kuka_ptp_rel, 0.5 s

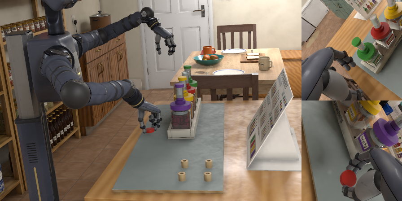R joints 69 72 -91 134 47 -49 40, 411 -198 73, 0 0 -100, 83 56 0, 31, tips 15 23 124, 24 70 125, 6 69 125, -10 41 61, -21 40 56. L joints 86 71 -65 101 98 -74 -9, 528 330 292, 1 0 -100, -79 62 0, 51, tips 15 -14 125, 24 -79 126, 6 -80 126, -10 -40 66, -21 -39 59. Torso joints 675. Base. Camera 399 -1856 669, 2 96 -28, 100 -4 -8

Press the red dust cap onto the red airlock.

R: PTP_REL {A1 13.83, A2 -23.81, A3 5.41, A4 -5.67, A5 14.95, A6 -21.08, A7 9.84}
R: GRIP(16.7)
R: SET_ring({ring_x 0.1, ring_y 0.9, ring_z -3.9})
R: SET_little({little_x -0.4, little_y 1.0, little_z -1.9})
L: PTP_REL {A1 -3.25, A2 14.13, A3 1.84, A4 2.96, A5 8.89, A6 -0.11, A7 -12.21}
